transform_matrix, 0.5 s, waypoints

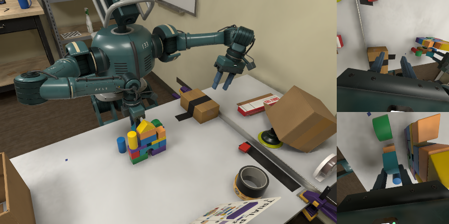R 334 -106 109, 0 0 -100, 100 0 0, 33. L 431 241 241, -5 -30 -95, -17 -94 31, 45. Base. Camera 999 -353 744, -67 41 -63, 52 85 0
right matrix: 0.004 1.000 -0.002 0.334 1.000 -0.004 0.001 -0.106 0.001 -0.002 -1.000 0.109; gripper: 0.033
left matrix: 0.984 -0.171 -0.053 0.431 -0.179 -0.936 -0.303 0.241 0.002 0.308 -0.952 0.241; gripper: 0.045
base: 0.000 0.000 0.000

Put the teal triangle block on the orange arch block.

right matrix: 0.004 1.000 -0.002 0.334 1.000 -0.004 -0.007 -0.108 -0.007 -0.002 -1.000 0.085; gripper: 0.000
left matrix: 0.984 -0.172 -0.053 0.431 -0.180 -0.936 -0.303 0.241 0.002 0.308 -0.951 0.241
